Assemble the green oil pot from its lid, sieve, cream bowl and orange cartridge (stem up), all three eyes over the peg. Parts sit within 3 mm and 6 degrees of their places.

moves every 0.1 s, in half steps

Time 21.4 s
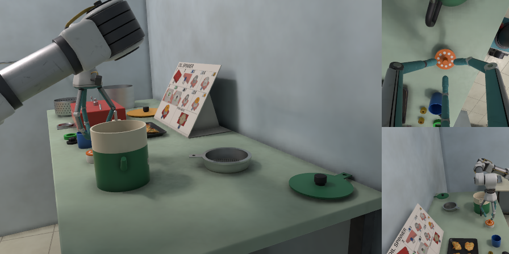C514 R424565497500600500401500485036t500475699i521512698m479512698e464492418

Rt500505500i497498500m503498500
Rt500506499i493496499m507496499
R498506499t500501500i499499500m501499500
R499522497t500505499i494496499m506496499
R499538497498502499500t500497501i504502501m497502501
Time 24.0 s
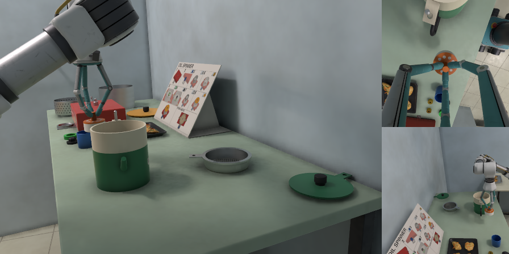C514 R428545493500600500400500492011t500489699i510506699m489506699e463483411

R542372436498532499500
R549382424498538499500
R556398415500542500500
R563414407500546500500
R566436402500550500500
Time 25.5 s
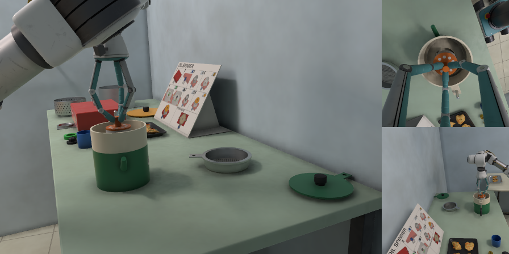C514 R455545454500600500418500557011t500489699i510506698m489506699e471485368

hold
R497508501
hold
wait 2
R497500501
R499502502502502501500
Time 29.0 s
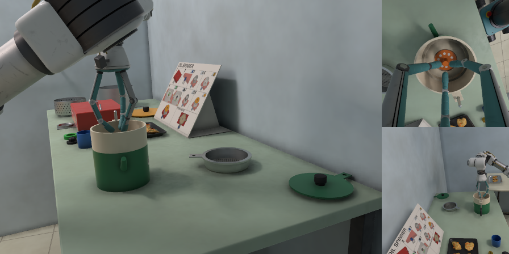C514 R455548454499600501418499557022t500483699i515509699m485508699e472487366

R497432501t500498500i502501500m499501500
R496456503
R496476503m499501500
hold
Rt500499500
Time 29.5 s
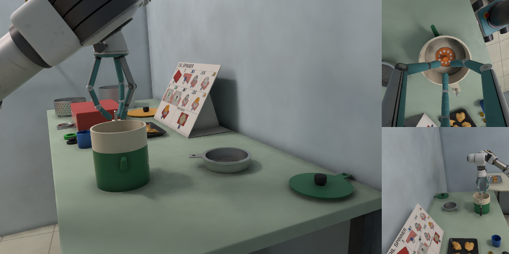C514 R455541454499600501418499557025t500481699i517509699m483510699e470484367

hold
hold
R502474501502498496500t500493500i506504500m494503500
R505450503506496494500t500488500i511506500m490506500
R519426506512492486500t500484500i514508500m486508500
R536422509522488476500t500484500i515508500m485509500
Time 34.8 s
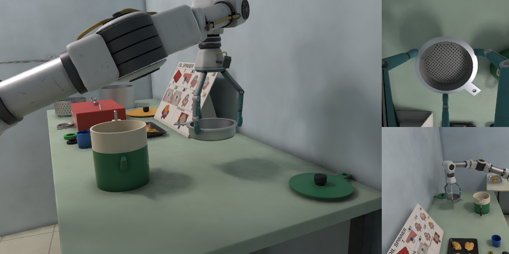C514 R514552471501600500400501509135t500428699i564538700m435538700e477500392

R389392466499554502500
R381402466499558502500
R375412465499560502500
R369418464500562500500
R364428461500566500500
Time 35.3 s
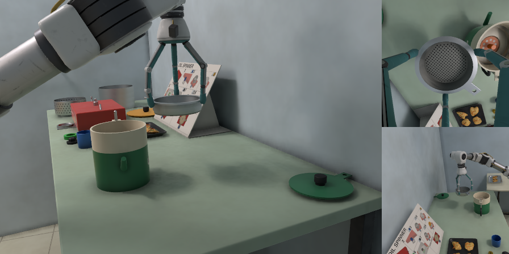C514 R490534464501600500412501548135t500428699i564538700m435538700e473487381

R360438459499568502500
R356454459499570502500e472456448
R354474458499570502500e472460448
R365504462499566502500e479472452
R388538468501554503500e491492458
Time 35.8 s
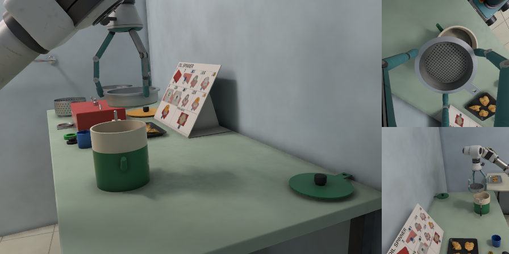C514 R462528456502600500443501582135t500428699i564538700m435538700e466478371

R420564479501540503500e503508470
R452574487
R475562495
R489538499
hold
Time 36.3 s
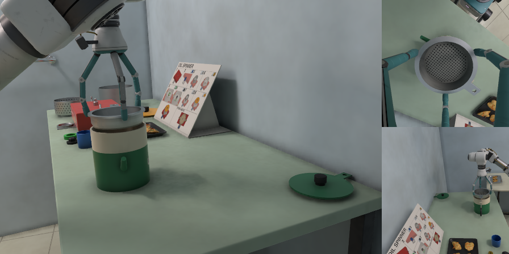C514 R455540453501600500455501589135t500428699i564538700m435538700e467480367

R497502501499500502500i485490501m517491501
hold
hold
hold
R497500501m515490502
R498504499500502500500
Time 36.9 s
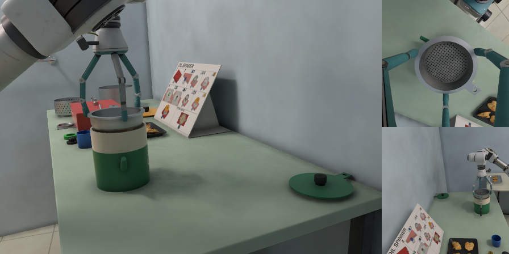C514 R455540453500600500455501589135t500428699i565538700m436539700e468480367

R498510499
R498510499
R497512501
R497510501
R497512501
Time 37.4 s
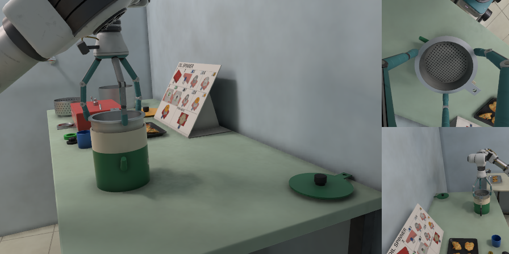C514 R455543453500600500456500590135t500428699i565538700m435538700e468481366

R497512501
R497512501
R497512501
R497510501
R497512501
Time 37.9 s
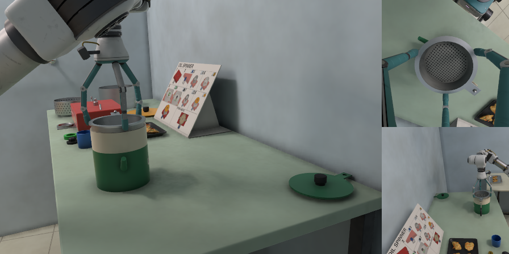C514 R455545453500600500456500590135t500428699i565538700m435538700e469482366

R496512503
R497512501
R497510501
R497510501i484492502
hold
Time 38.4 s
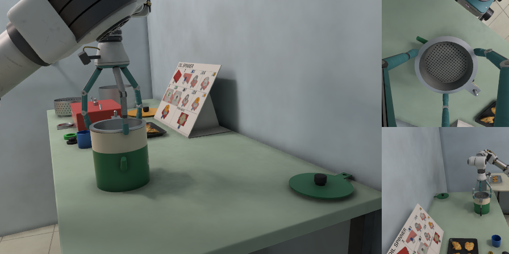C514 R455548453500600500456500590135t500428699i564538700m435538700e470483366

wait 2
Rt500509501i489493501m512493501
R497498501t500503501i496498501m504498501
R497496501t500499500i501500500m499500500
R497492501t500499500i501501500m499501500
R497482501t500498500i501501500m499501500
R497470501t500498500i502501500m498501500
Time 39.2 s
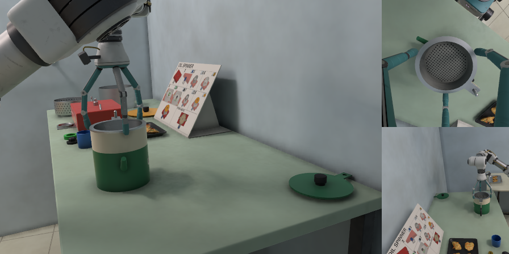C514 R455547453500600500456500590141t500425699i566540700m433540700e470483366

R497458501t500493500i505502500m495502500
R497450501t500489500i508504500m492504500
R496450503i506502500m495503500
R497458501m499501500
R497470501m501499500
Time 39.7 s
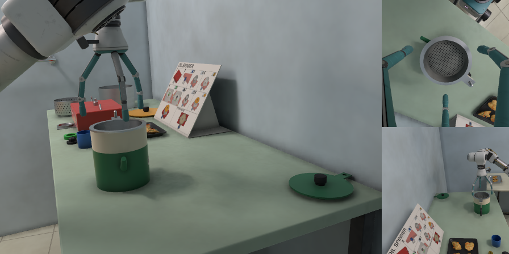C514 R455539453500600500456500590159t500414699i574543700m426543700e468480367

R497484501
hold
hold
hold
R510480499504498493500t500506500i495497500m505497500
R524466493507496488500t500512500i490495500m509495500
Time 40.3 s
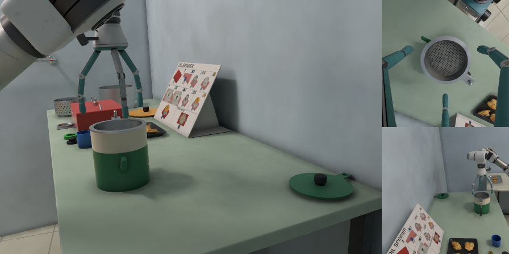C514 R455537453501600500455500590155t500416699i573542700m428542700e467479367

R549458486514492478500t500512500i490494500m510494500
R570466481519488469500t500512500i490494500m510494500e487500436
R588480478521484461500t500512500i490494500m510494500
R599492475521484457500t500512500i490494500m510494500
R608502475520482456500t500512500i490494500m510494500
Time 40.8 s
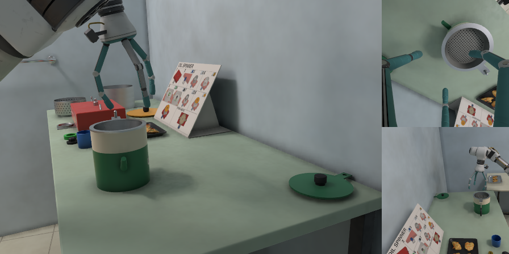C514 R471532450520597513448499586113t500438699i555532700m445532700e465480355

R617510474518482455500t500512500i490494500m510494500
R625518473515482456500t500512500i490494500m510494500
R630524471512482458500t500512500i490494500m510494500
R632528472504482463500t500512500i489494500m510494500e503552440
R635530474499484470500t500512500i489494500m510494500e506548456
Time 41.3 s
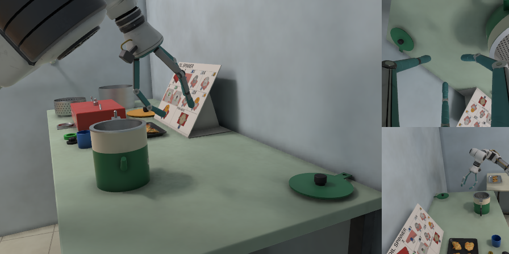C514 R497535446544586526439507579074t500458699i539522700m461522700e465489340

R635532474491484475500t500512500i489494500m511494500e509540475
R637534475486486481500t500511500i489494500m511494500e515538490
R636538477480486487500t500505500i496497500m509495500e520532509
R638540478474488493500t500503500i495497500m505497500e526526528
R637542480468488496500t500503499i496498499m503498499e530518549
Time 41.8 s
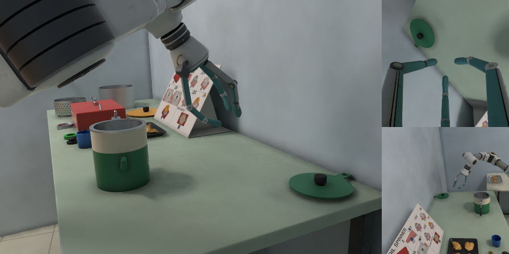C514 R526542441551583523432522570044t500472699i526515700m476514700e468495339

R634542481464490499500t500508498i490495497m508496497e534514567
R633546482461490501500t500501500i499499500m502499500e538510588
R633552482457492504500t500497501i502501501m498501501
R631556486451492505500
R627560486451494505500
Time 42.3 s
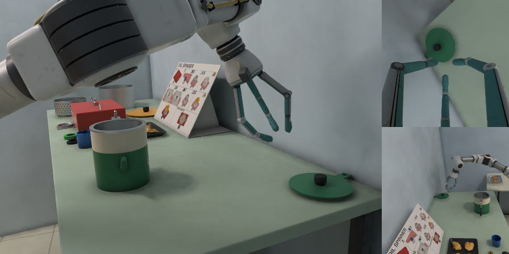C514 R554552436548588503427538557039t500474699i523513699m478513699e475497356

R619568488450494504500
R607574488452496503500
R583572491462496502500
R556564494475498500500
R527544497
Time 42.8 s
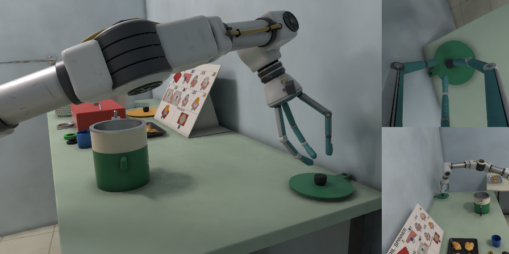C514 R574567432544587479423549541040t500473699i523513699m477513699e480505381

R510522499493500496500
hold
hold
hold
R496498500500500500500
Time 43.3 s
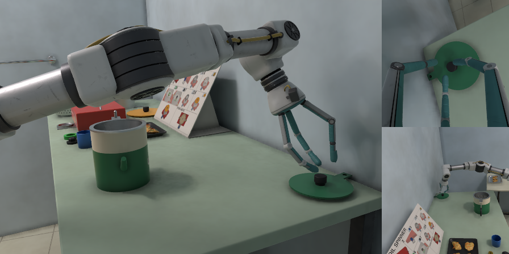C514 R576570431546586476424552540040t500473699i523513699m477513699e480506384

R496504500
R496518500
R497530501
R498538499
R497538501
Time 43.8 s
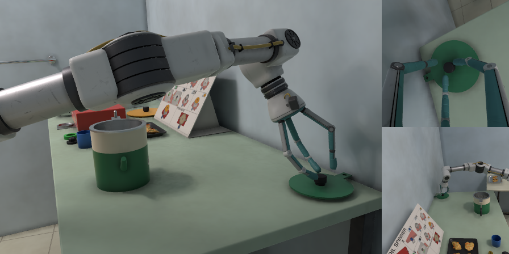C514 R576575431545586476424551540040t500473699i523513699m477513699e481508383

R497536501
R496530500
hold
hold
R497504501
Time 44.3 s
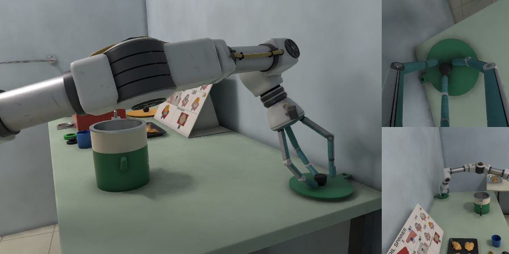C514 R576579431546586476424552540038t500473699i522512699m477511699e481511383

Ri501502501m500502501
Rm500503501
Rt500502500i498501501m502502501
Rt500508500i493498501m506498501
Rt500511500i490496500m510496500
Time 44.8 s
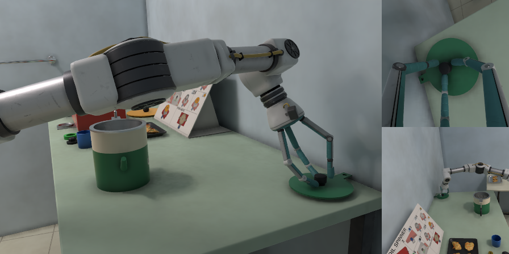C514 R576580432546586476424551540028t500479699i519509699m481509699e481511383

Rt500501500i498501500m502501500
Rt500503498i494499498m506499498
Rt500508497i489496496m511496496
R496496498t500510497i486494496m514494496
R496476500
R488450500500498500500
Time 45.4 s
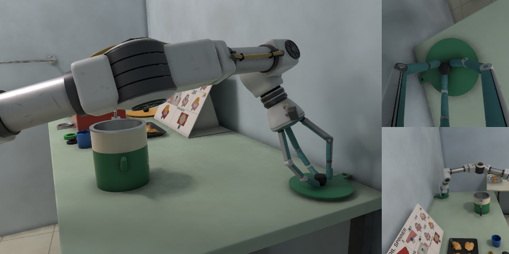C514 R576580431545586476424551540025t500481699i517508699m483508699e481511383

R465422506501490498500
R435406510501482498500t500506498
R405404514500474500500e480438429
R386410517500468500500e477442418
R375420520499464502500e473448417
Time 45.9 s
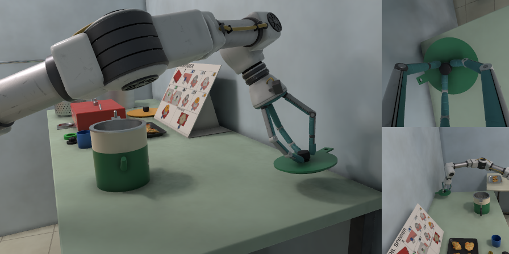C514 R564564434549585482420552530024t500482698i517508699m483508699e478500372

R369428519499460502500e474456419
R366434519501460503500i486494495m514494495e473464425
R363438520499458502500
R362442522499458502500
R364444523499458502500
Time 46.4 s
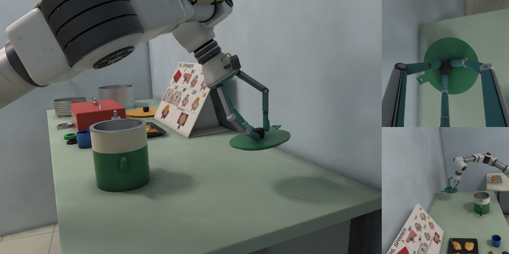C514 R538551438552585496415552506024t500482698i517508699m483508699e472491356

R362446522499458502500
R361448519499458502500e477484455
R363452520499460502500e477482460
R369454519501460503500e478486465
R385460518501466503500e483490472
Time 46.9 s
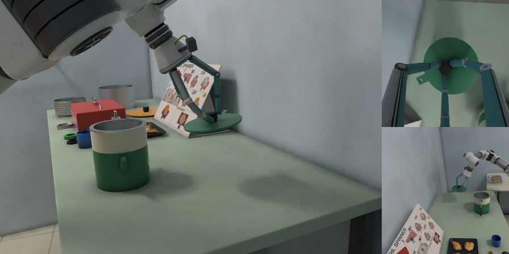C514 R511541443551585511417552482024t500482698i517508699m483508699e467487347

R408470513499472502500e488494480
R442482509
R469490506500490500500
Rt500505499i485495495m515494495
hold
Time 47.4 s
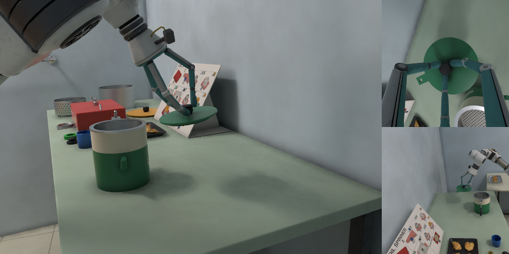C514 R499538445549585517419552471024t500482698i517508699m483508699e465485345

hold
hold
R477488505499494502500m515495495
R454480509498486504500
R421470516497476505500
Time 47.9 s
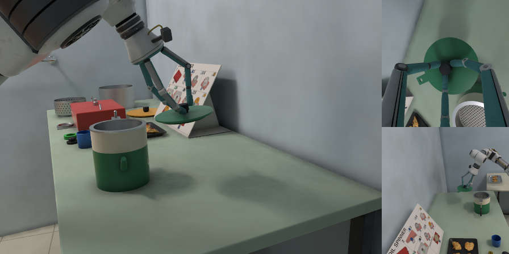C514 R495536446547586519420551468024t500482698i517509699m483509699e465485344

R396462518498470508500
R381460521497464510500
R373462523495462509500e507502516
R368468523494460511500e509502516
R370478524492460510500i484495495
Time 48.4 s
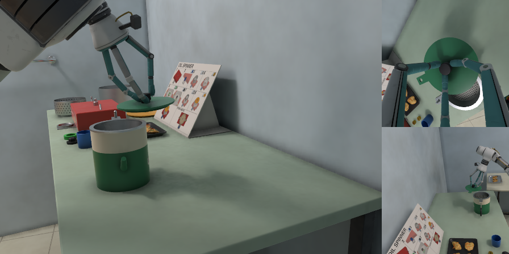C514 R471530451536589527428545447024t500482698i517509699m483509699e465483347

R381494521495462509500
R398512519494468506500
R431534512497478505500
R461544508t500504499
R482536504
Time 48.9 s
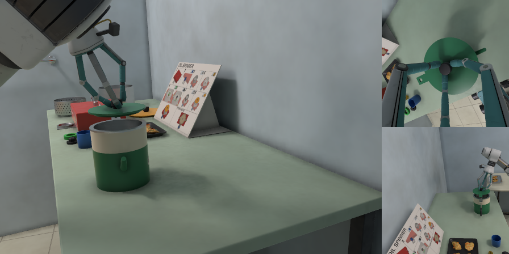C514 R455534454528591530437541434024t500482698i517509699m483509699e466483351

Rm516495495
hold
hold
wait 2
R499500502
R500502500498500499500
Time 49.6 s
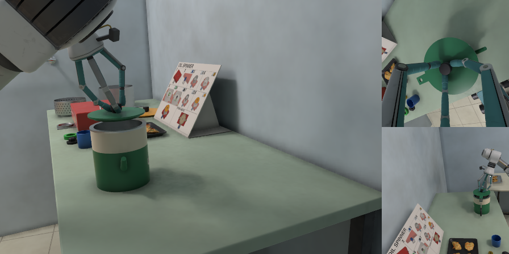C514 R455536454527591530437541434024t500482698i517509699m483509699e467484351

R500506500
R499508502
R497510501
R497510501
R497510501
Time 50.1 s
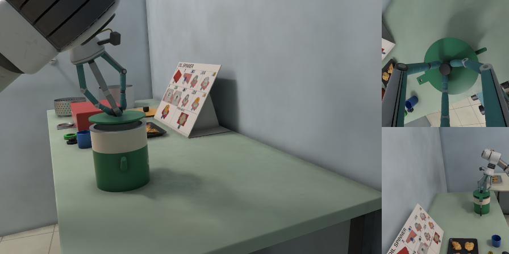C514 R455539454528591530437541434024t500482698i517509699m483509699e467485351

R497510501
R497512501i484496494
R497512501
R497512501e501506494
R497512501
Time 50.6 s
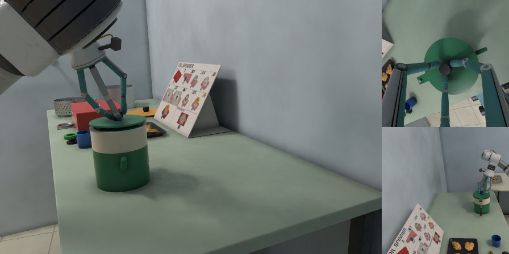C514 R455542454528591530437541434024t500482698i517509698m483509699e468486351

R496512503
R496510503
hold
R497502501
Ri484496495
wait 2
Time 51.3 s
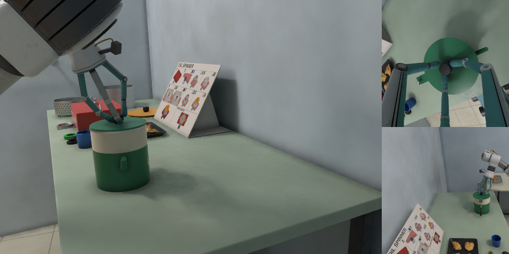C514 R455543454528591530437541434025t500482699i517509699m482508699e468486351

Rt500502500i492498498m508498498
R497498501t500501500i500500501m500500501
R497496501t500499500i501501500m499501500
R497490501t500498500i501501500m499501500
R497474501i501501499m499502499
R497454501t500497500i502501500m498502500
R498434499501502498500t500491500i508505500m493505500
R501422494501504498500t500486501i512508501m488507501
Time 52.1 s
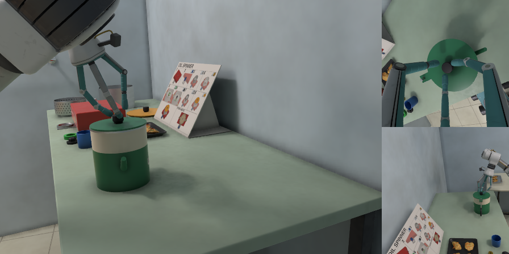C514 R455538454528591530437541434036t500476699i521511699m478512699e467484351

R515422474506510494500t500483501i515510501m485509501
R531428453509516491500t500482500i516509500m485509500e473496437
R549440424513526489500t500483500i516509500m485509500e471514411
R564450405514532487500t500483500i515509500m485509500e482540405
R572464394511538488500t500484500i515509500m485509500
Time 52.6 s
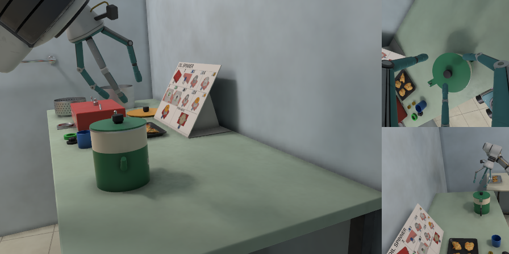C514 R462524444536588532432548445094t500446700i546527700m454526700e462484339

R579474390508540490500t500484500i515509500m485509500
R580480389504542493500t500484500i515508500m486509500
R578482388500540496500t500483500i514508500m486508500
R574488395500538496500t500483500i514508500m486508500
R568494405501536494500t500484500i514508500m485508500
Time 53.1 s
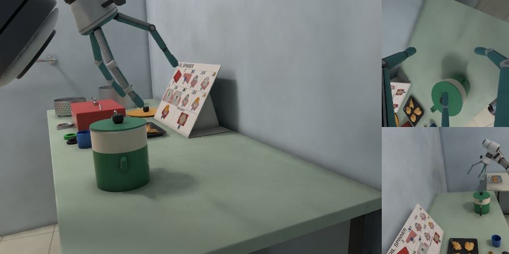C514 R480520421548585524422553467151t500417700i571541700m430541700e458493324

R554496423502530492500t500486500i512507500m487508500e475534445
R542498441504522493500e478528458
R525498463501514494500i503502500m498502500
hold
hold
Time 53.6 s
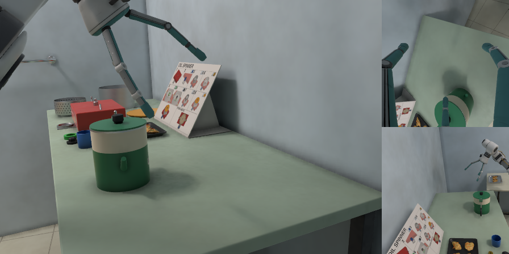C514 R489520409554582518420557480175t500403700i584548700m417548700e454497316

Rm500500499
hold
hold
Rm499500500
hold
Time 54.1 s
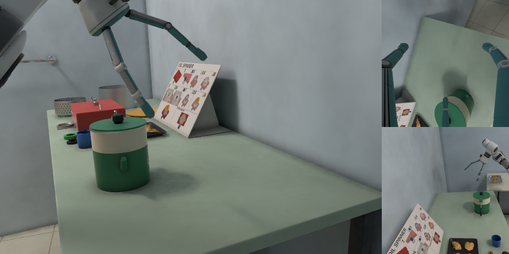C514 R489520409555582517420557480175t500403700i584548700m417548699e454497316

R496496503
hold
hold
hold
hold
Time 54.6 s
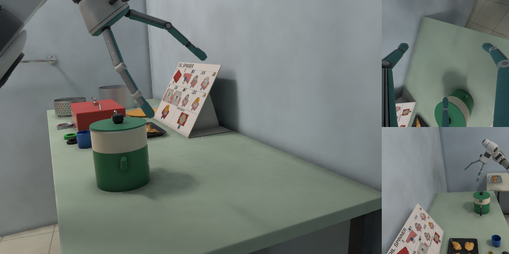C514 R489520409555582517420557480175t500403700i584548700m416548699e454497316

done
